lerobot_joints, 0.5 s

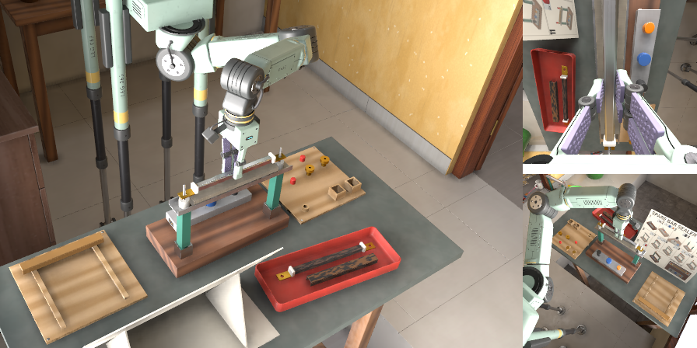R joints -40 111 73 98 67 103 25, 688 -104 254, 0 1 -100, -100 -3 0, 15. Torso joints 619. Base. Camera 1525 -690 1166, -58 46 -67, 55 83 10
{"j1.pos": -40.4, "j2.pos": 110.7, "j3.pos": 73.0, "j4.pos": 97.7, "j5.pos": 66.8, "j6.pos": 103.3, "j7.pos": 25.0, "grip.pos": 13, "t1.pos": 618.6, "forward.pos": 0.0, "left.pos": 0.0, "turn_left.pos": 0.0}

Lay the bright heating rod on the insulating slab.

{"j1.pos": -40.8, "j2.pos": 109.8, "j3.pos": 73.7, "j4.pos": 99.1, "j5.pos": 67.6, "j6.pos": 102.2, "j7.pos": 24.7, "grip.pos": 6, "t1.pos": 618.6, "forward.pos": -0.1, "left.pos": 0.1, "turn_left.pos": 0.0}
